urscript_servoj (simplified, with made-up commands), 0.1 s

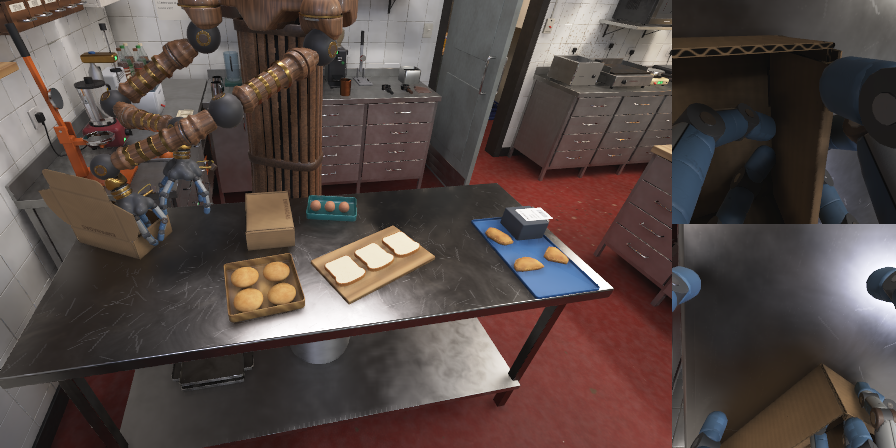R joints 60 59 -113 130 38 -90 78, 512 -158 945, 26 1 -97, 96 -6 26, 182, tips 0 -98 179, 98 0 179, -2 104 176, -97 0 179. L joints -22 73 -101 37 77 -88 16, 688 -169 903, 2 37 -93, -68 68 25, 22, tips 0 19 176, 21 -1 176, 1 -22 176, -17 0 175. Torso joints 477. Base. Camera 1481 674 1723, -78 -19 -59, -27 96 4
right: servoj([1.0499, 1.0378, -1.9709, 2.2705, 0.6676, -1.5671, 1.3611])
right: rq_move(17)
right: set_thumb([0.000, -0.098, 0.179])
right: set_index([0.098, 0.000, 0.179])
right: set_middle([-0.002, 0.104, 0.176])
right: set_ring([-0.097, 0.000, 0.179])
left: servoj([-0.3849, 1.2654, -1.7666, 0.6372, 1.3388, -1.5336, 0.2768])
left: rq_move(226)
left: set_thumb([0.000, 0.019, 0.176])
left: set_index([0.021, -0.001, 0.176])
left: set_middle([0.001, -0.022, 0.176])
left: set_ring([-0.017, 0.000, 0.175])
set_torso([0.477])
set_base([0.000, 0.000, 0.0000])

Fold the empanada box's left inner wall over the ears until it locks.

right: servoj([1.0051, 1.0341, -1.9140, 2.1423, 0.8293, -1.5727, 1.2827])
right: rq_move(37)
right: set_middle([-0.001, 0.088, 0.182])
right: set_ring([-0.097, 0.000, 0.178])
left: servoj([-0.3931, 1.2657, -1.7646, 0.6218, 1.3437, -1.5409, 0.2678])
left: rq_move(230)
left: set_index([0.020, 0.000, 0.175])
left: set_middle([0.000, -0.019, 0.175])
left: set_ring([-0.016, 0.000, 0.175])
set_torso([0.475])
set_base([0.000, 0.000, 0.0001])
